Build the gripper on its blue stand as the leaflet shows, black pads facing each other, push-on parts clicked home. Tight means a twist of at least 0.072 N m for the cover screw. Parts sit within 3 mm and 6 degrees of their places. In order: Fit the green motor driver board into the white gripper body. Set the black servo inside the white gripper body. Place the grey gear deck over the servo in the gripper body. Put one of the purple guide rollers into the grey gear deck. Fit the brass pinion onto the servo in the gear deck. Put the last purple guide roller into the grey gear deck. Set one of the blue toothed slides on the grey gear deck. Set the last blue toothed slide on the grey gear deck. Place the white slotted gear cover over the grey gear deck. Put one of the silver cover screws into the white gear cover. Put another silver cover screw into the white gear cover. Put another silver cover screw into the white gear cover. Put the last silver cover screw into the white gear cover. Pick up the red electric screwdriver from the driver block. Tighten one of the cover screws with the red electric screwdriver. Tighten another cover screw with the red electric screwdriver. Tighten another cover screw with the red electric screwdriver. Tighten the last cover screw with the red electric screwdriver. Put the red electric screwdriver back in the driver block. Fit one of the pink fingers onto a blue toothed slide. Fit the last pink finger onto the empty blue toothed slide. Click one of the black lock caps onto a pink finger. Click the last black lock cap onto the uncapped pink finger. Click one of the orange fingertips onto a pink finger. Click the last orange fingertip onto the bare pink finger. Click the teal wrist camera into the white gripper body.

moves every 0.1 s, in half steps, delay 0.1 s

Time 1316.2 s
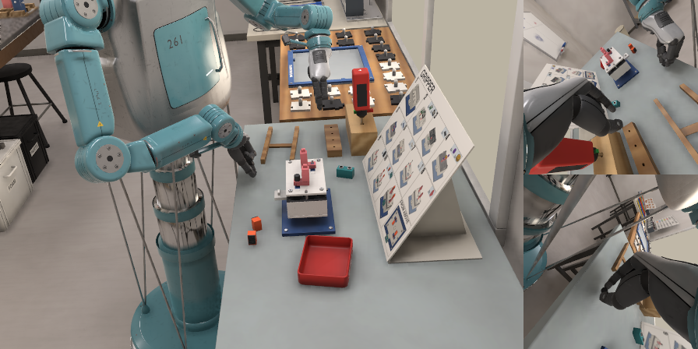C531 R477692580530595496514500599002t515533624i516558626m507543570e407641513 L524663611500600500495500600009t515470624i516436626m506456574e491623697

R506498500504526528500
R506498500506524527500
R506498500508524525500
R506498500508526525500
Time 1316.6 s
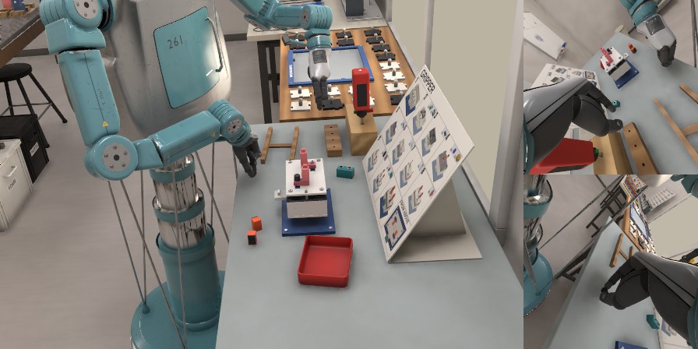C531 R477692580510599497533500595002t515533624i516558626m507543570e409642516 L524663611500600500495500600009t515470624i516436626m506456574e491623697

R506500498510526526500
R506500498512526526500t501503500m500500499
R506500498511524524500
R505500496513524523500
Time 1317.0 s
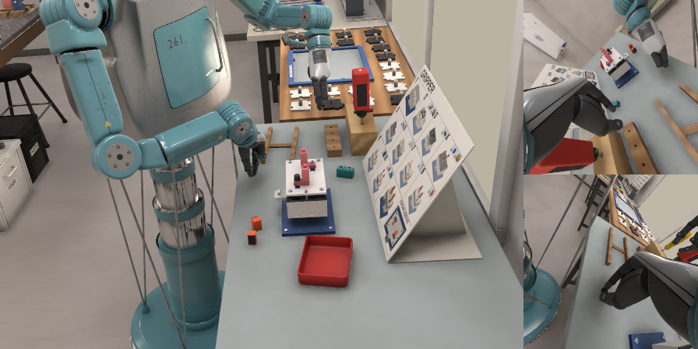C531 R478692580491599505550500587002t515533624i516558626m507543570e411643519 L524663611500600500495500600009t515470624i516436626m506456574e491623697

R505502496513526523500
R504502499515526522500
R503500497517526520500
R503500497517526520500
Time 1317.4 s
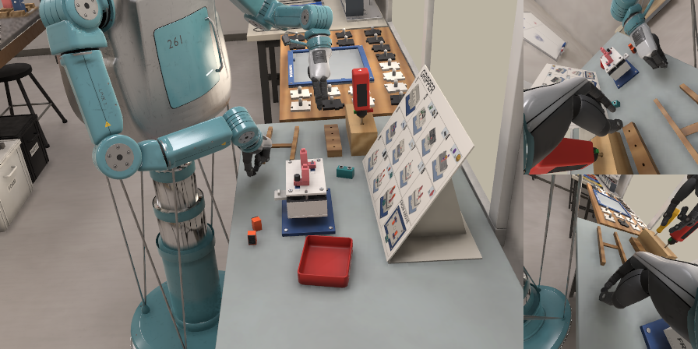C531 R478692580478595520566500575002t515533625i516558626m507543569e410644521 L524663611500600500495500600009t515470624i516436626m506456574e491623697

R505502494519524519500
R505502496520524519500
R503502495520526517500
R501504496520526517500
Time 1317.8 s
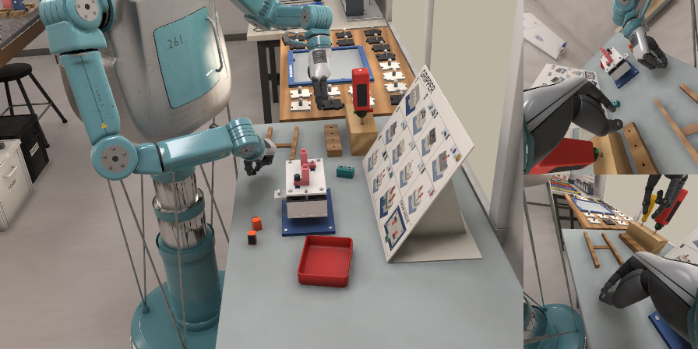C531 R479692580471588536577500564002t515533625i516558626m507543569e409644521 L524663611500600500495500600009t515470624i516436626m506456574e491623697

R501504496522526516500
R501504496521524514500
R501504496520522511500
R501504498517518509500
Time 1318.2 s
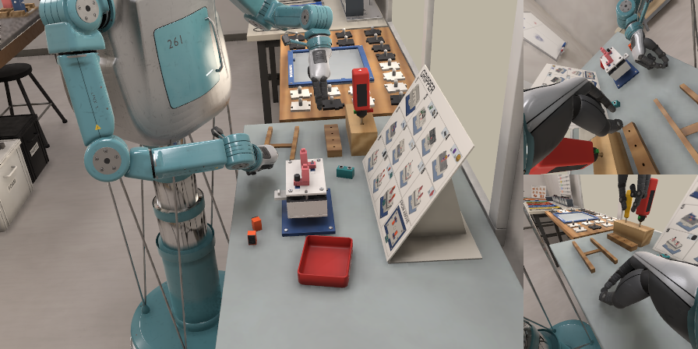C531 R479692579470577557589500547002t515533625i516558626m507543569e404645524 L524663611500600500495500600009t515470624i516436626m506456574e491623697

R499504498515514508500
R499510498509510503500
R498518501503506503500
R500514500501502502500
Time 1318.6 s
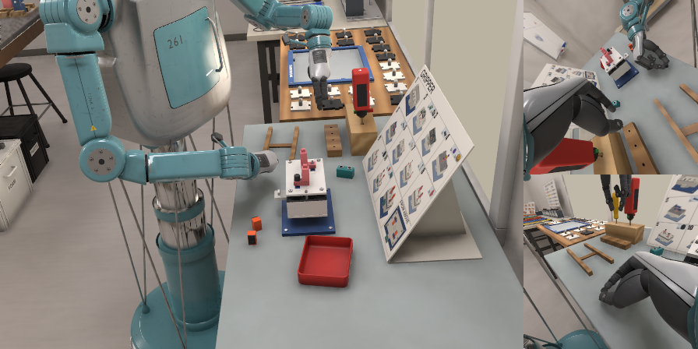C531 R479694579472571565592500539002t515533625i516558626m507543569e402646525 L524663611500600500495500600009t515470624i516436626m506456574e491623697

hold
hold
hold
R500502500
R501506502498500499500
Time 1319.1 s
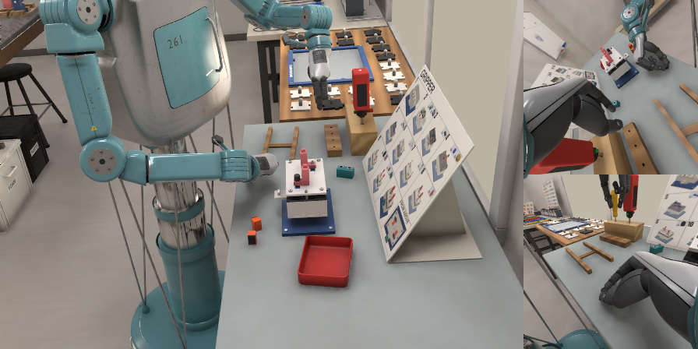C531 R479695579472571565592500539002t515533625i516558626m507543569e402646525 L524663611500600500495500600009t515470624i516436626m506456574e491623697

R501510502
R498512501500500500500
R498510501
R500506500
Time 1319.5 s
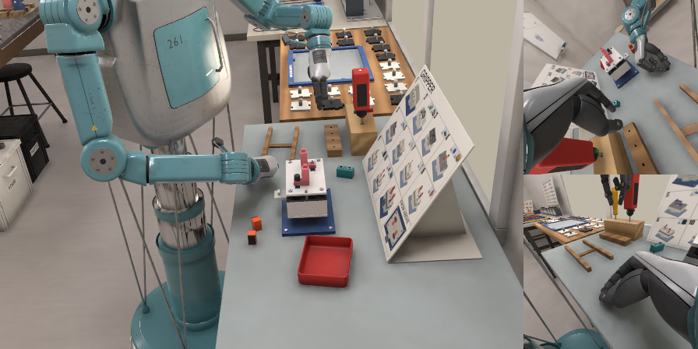C531 R479697579472571564592500539002t515533625i516558626m507543569e403646526 L524663611500600500495500600009t515470624i516436626m506456574e491623697

R500504500
R500504500
R500504500
hold
